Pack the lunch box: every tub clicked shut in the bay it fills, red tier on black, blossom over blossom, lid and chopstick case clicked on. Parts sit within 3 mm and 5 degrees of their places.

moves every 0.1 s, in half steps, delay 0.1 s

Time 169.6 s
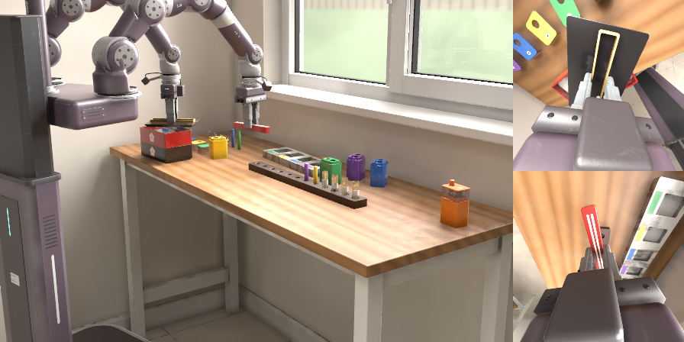C514 R494594789500600500566500575019e454492756 L425597832501600500486500401026e386487809

L502498496501500502500 B497519515
B498512509
hold
hold
hold
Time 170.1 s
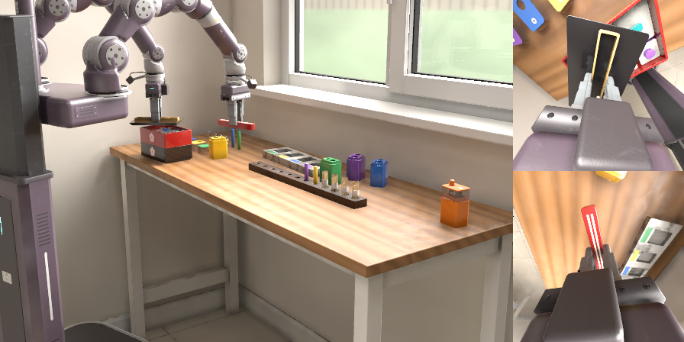C514 R483594800500600500562500578019e445492766 L412597840500600500491500400026e374487814

L506496498500506500500
L507494502500514500500
L512492506500526500500
L519490506500536500500
L524490505500546500500
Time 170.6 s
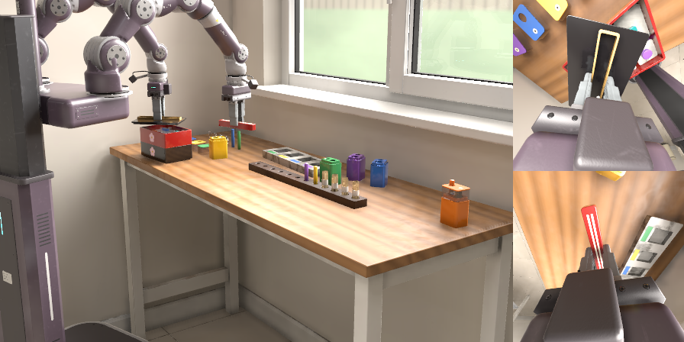C514 R484595800500600500563500578019e446492765 L415596840500600501480501402026e375487814

L525490506502554499500
L525490506500558497500
L525488506499556498500
L522490506500546500500
L519490506502536499500
